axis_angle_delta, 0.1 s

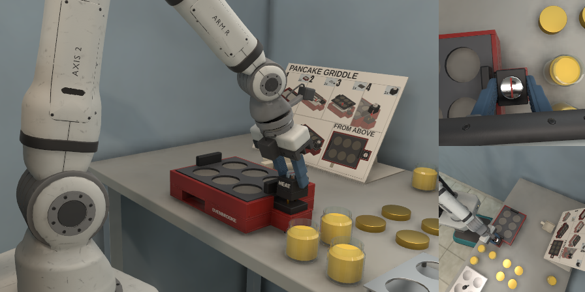R 476 -161 106, 43 -11 -90, -24 -97 0, 39. Base. Camera -349 -590 414, 78 58 -26, 60 -80 2

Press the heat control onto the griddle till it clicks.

position: 0.0 0.0 -0.6; gripper: 2.5
